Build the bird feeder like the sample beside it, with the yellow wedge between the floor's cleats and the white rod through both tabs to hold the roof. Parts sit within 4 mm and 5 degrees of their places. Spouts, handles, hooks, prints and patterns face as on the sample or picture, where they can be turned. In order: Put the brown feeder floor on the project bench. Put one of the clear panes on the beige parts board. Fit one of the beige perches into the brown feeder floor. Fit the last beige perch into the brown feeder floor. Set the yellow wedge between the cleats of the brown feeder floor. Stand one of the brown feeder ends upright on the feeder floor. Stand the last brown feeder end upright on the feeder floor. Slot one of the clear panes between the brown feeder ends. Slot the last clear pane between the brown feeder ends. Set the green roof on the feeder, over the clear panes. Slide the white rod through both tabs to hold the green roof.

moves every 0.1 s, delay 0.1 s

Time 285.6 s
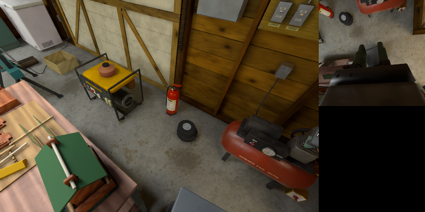C548 R619602300531587539579500438030e543539232 E528548

B429501473
B431501474
B433501474
B437501475
B443501477
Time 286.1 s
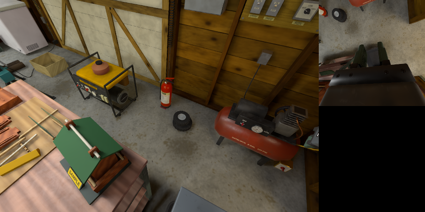C548 R619602300531587539579500438030e543539231 E528548

R501500501 B448501479
B455501482
R500500501 B463500485
B472500489
B480500492
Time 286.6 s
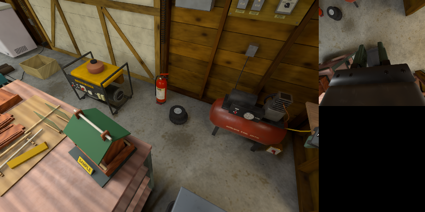C548 R619602300531587539579500438030e542539230 E528548

B489500494
hold
hold
hold
hold
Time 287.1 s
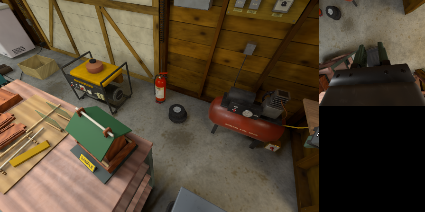C548 R619602300531587539579500438030e541539228 E528548

hold
hold
B497500500
B489500498
B476500494
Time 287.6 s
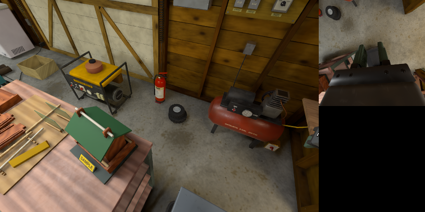C548 R619602300531587539579500438030e541539228 E528548

B463500490
B451500488
B443501485
B438501483
B436501483
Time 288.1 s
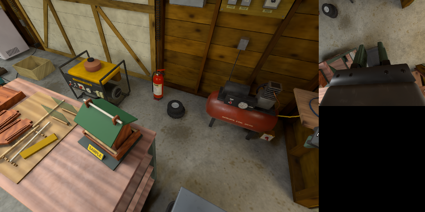C548 R619602300531587539579500438030e542539231 E528548

B436501484
B441501484
B449501486
B459500489
B471500492
